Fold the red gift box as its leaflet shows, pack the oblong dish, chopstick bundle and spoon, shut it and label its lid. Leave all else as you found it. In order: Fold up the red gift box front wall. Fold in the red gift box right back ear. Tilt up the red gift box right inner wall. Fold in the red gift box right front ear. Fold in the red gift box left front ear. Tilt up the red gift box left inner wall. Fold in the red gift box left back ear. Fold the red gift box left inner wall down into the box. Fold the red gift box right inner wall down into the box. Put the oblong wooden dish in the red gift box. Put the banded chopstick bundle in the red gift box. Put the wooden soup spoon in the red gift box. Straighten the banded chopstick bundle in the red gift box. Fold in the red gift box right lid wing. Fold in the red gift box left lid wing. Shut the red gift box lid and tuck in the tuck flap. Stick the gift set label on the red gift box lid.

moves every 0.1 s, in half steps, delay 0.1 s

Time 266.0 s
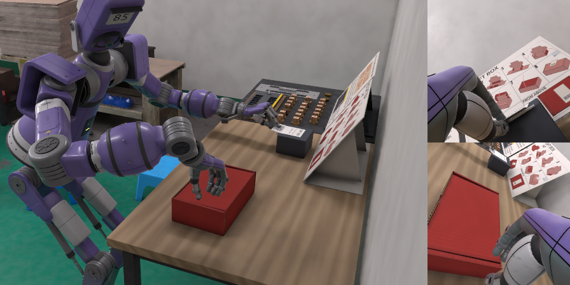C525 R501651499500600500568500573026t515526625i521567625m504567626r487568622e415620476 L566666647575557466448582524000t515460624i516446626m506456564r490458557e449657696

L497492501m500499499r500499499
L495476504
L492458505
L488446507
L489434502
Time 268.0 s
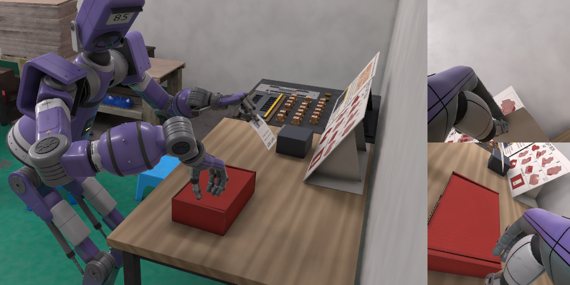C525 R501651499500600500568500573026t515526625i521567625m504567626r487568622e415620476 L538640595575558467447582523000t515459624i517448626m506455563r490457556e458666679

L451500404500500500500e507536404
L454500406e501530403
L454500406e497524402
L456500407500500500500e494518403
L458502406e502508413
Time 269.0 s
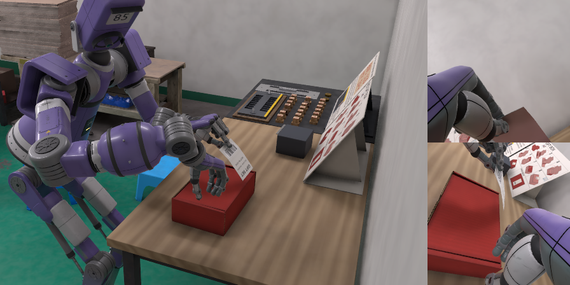C525 R501652499500600500568500573026t515526625i521567625m504567626r487568622e415620476 L514641546575557468447582523000t515459624i517448626m506455563r490457556e459675631

L470506433e502484449
L474506440e522476462
L483504463e521482478
L494502487e510492492
hold
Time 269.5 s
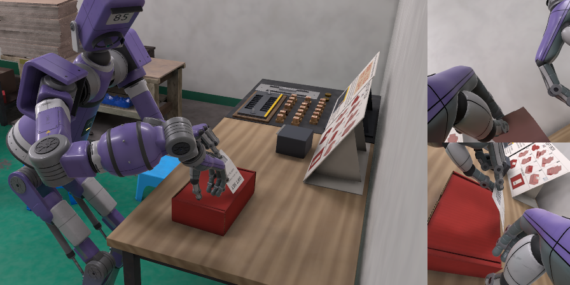C525 R501652499500600500568500573026t515526625i521567625m504567626r487568622e415620476 L508642532576557468447582523000t515459624i517448626m506455563r490457556e460672619

hold
hold
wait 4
R505502508500496500500 L495516504e508500513
R509502515500492500500 L488530507e514500523
R513502520500488500500 L481532511501500503500e503504521
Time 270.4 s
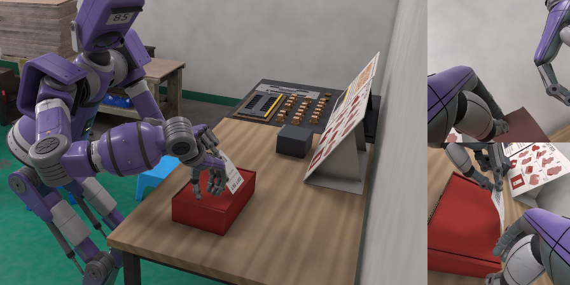C525 R501652500500600500568500574026t515526625i521567625m504567626r487568622e416620476 L507643532575558468447582523000t515459624i517448626m506455563r490457556e461672620

R512502522500488500500 L474528511501500506500e491510513
R512504522500486500500 L472530510505500508500
R512504522500488500500 L477530509505500508500
R513502520500488500500 L480532509503500509500
R511502517500490500500 L483534508503500509500
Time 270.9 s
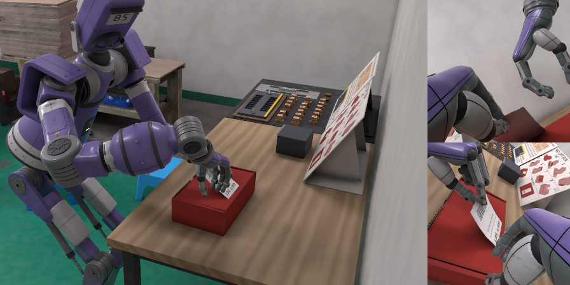C525 R504653506500600500559500581026t515526625i521567625m504567626r487568622e422621478 L501652535572562469444579525000t515459624i517448626m506455563r490457556e459674624

R507502512500494500500 L484536506504500512500
L488534504506500513500
R500500500 L493520503
L499508502502500504500
L500502500
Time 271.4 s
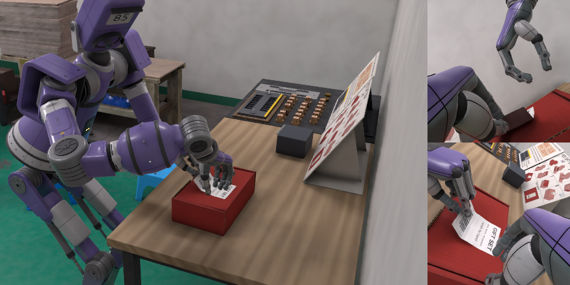C525 R506653508500600500555500584026t515526625i521567625m504567626r487568622e424621480 L498660536566569471437572527000t515459624i517448626m506455563r490457556e455677626

hold
hold
hold
R514508540 L500500500500496500500
R530516582 L498500499500492500500e500496488
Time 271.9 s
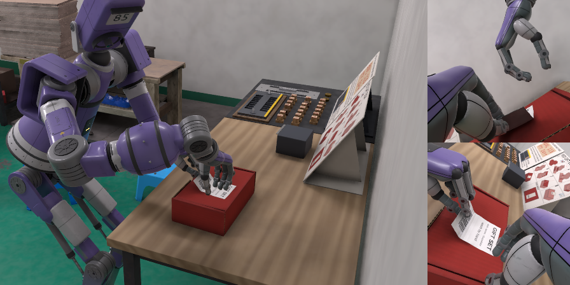C525 R506653508500600500555500583026t515526625i521567625m504567626r487568622e424621480 L498660536566570472436572528000t515459624i517448626m506455563r490457556e455677626

R536520602 L499500497500492500500e504492486
R533518593 L499498497500492500500e509492487
R521510559 L498500496500492500500e510492485
L498500496500492500500e509492487
Le505494492
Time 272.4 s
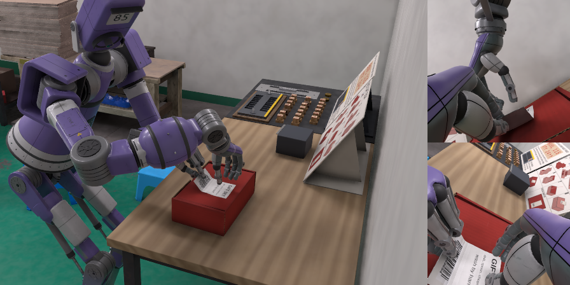C525 R514657529500600500555500584026t515526625i521567625m504567626r487568622e435624486 L497660536568570477434572522000t515459624i517448626m506455563r490457556e456675622

hold
hold
hold
R500518500
R500536500
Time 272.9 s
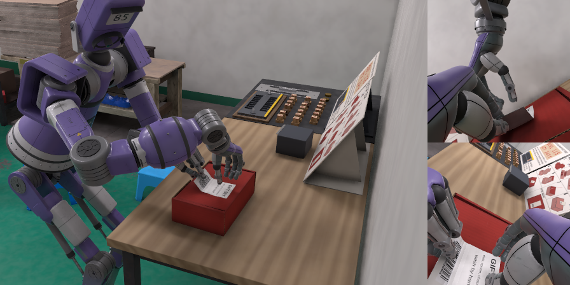C525 R513657529500600500555500583026t515526625i521567625m504567626r487568622e434624486 L497660536568570478434572522000t515459624i517448626m506455563r490457556e457674621

R500544500
R500540500
R500524500
Rm500501500
hold
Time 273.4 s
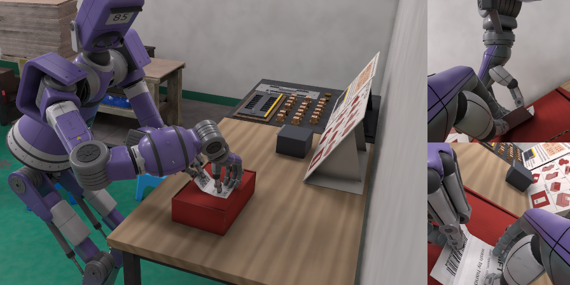C525 R514664529501600500555499583026t515526624i521567625m504567625r487568622e433628486 L497660536568570477434572522000t515459624i517448626m506455563r490457556e457674621

hold
hold
Lt501496499i501504499
Lt499500500i500501500
Lt500501500i500499500
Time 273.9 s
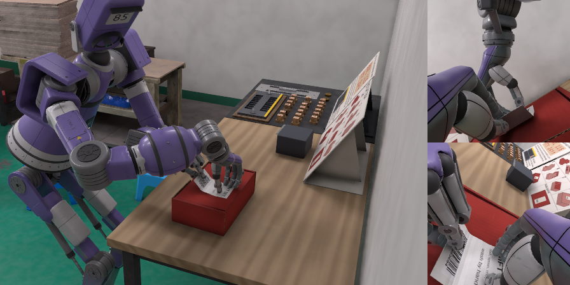C525 R514664529500600500555500583026t515526624i521567625m504567625r487568622e434628486 L497660536568570478434572522000t515459624i517448626m506455563r490457556e457674621

Lt500502500i500498500
Lt500502500i499496500
Lt500502499i499492501
Rm499501501 Lt500508499i498486499m500501504r500502504
Lt500510500i499488500m500502507r500501505
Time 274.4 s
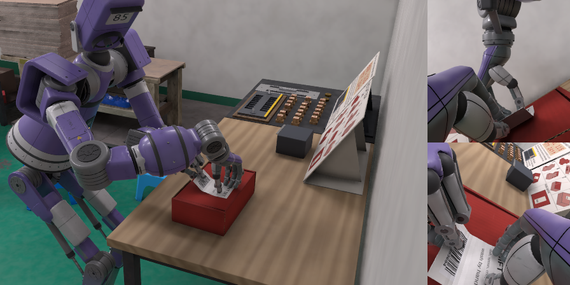C525 R514664529500600500555500583026t515526624i521567625m504567625r487568622e434628486 L497660536568570478434572522000t515463624i516446626m506455563r490457556e457674621

Lt500509500i499494498m500501507r500501505
Lt500506500i500498500m500499504r500501506
L496498502t500504500m500499503
L487496506r500501504e506496502
Rm500502501 L477494509t499501501m500500502e513492502
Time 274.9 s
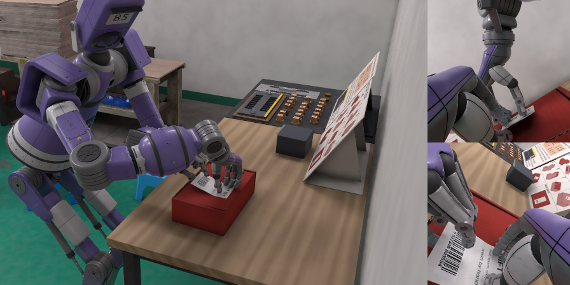C525 R514664529500600500555500584026t515526624i521567625m504567625r487568622e434628486 L497660536568570478434572522011t516473624i516437625m507456571r490459564e457674621

Rt498500500 L472490510t499499501m500500502e513494502
Rm501502501 L481494507t500495500e504498501
Rt498500500 L493498503
hold
hold
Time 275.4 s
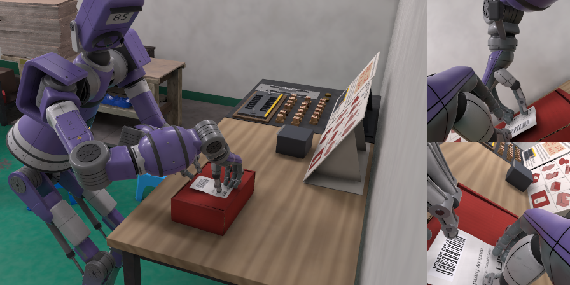C525 R514664529501600500555500583026t516526624i521567625m504567625r487568622e434628486 L492659538568570477434572522009t515470624i516437626m507456574r490460566e459673622

Rt497500500 L496476514
L493454526
L503458533501504503500
R498510499 L517476533503506507500e522494524
R494498501t497500500m500502501 L529486536507512512500
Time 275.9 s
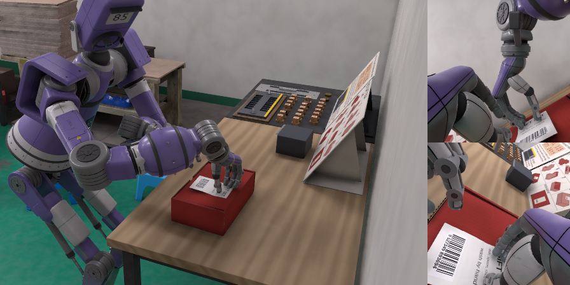C525 R513664529501600500555500583026t516526624i521567625m504567625r487568622e434628486 L492651543567571476433571523008t515470624i516437626m507456574r490460566e460673623

R488486504t497500500 L533490538509518515500
R463482517t499500500m500502501 L535490542511522519500
R443490525t501500500m500499499e463492476 L535490545512524522500
R457512518t502500500 L536490547512526522500e538478558
R484528506 L538490548510526521500t499503500i499497500e538472563
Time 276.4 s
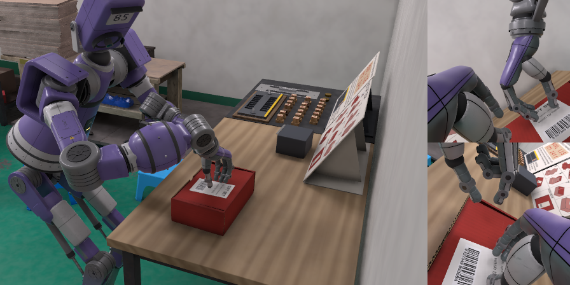C525 R505662533500600500555500583026t514526624i521567625m504568626r487568622e429627483 L500649554549583473429556542008t515469624i516437626m507456574r490460566e468670635

R499524502 L538488551510526521500t499509500i499491500
R500510500 L534488553511526519500t500514500i500486500
L537484557514528516500t500514500i500486500
R500508500 L539484561516528515500
R496496502t500501500 L540482564516528515500
